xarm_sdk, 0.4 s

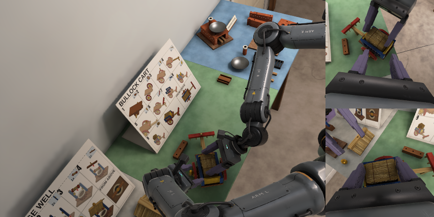R 402 163 142, 62 47 -63, 60 -80 -1, 77. L 417 248 177, -20 -67 -71, -91 39 -12, 54. Base. Camera 141 681 1234, 39 -48 -79, -85 -51 -12
right.set_servo_cartesian([402.1, 162.6, 141.9, -179.5, -50.8, 36.6])
right.set_gripper_position(700)
left.set_servo_cartesian([417.3, 247.6, 176.8, -170.8, -43.6, -119.4])
left.set_gripper_position(485)
base.move(0.0, 0.0, 0.0)

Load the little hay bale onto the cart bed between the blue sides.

right.set_servo_cartesian([402.1, 162.6, 130.9, -179.6, -50.8, 36.6])
right.set_gripper_position(669)
left.set_servo_cartesian([417.4, 247.6, 176.9, -170.8, -43.6, -119.5])
base.move(0.1, 0.0, 0.0)
